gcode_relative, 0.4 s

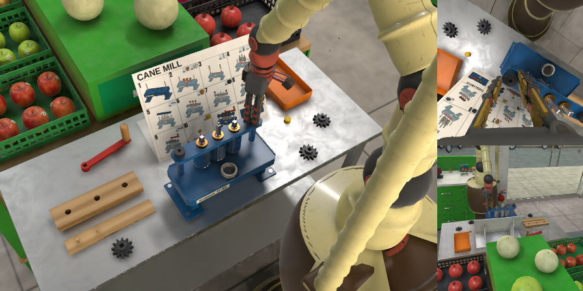R 481 -12 221, 0 0 -100, -50 87 0, 40. Base. Camera -171 591 1233, 48 -36 -80, -56 -83 3

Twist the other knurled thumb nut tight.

G91 G1 X0.5 Y0.1 Z0.5 A0.1 B0.2 C49.9 S39.6
